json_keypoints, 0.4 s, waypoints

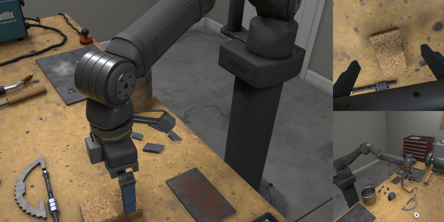R 322 -690 78, 0 0 -100, 99 -14 0, 109. Camera 744 -846 561, -69 42 -59, 52 85 0
{"arm": {"points": [321.6, -690.7, 197.9, 258.1, -681.4, 77.6, 386.2, -699.4, 78.1]}}

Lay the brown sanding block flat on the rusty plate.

{"arm": {"points": [320.0, -709.9, 141.2, 266.3, -702.9, 21.3, 373.4, -716.6, 21.1]}}
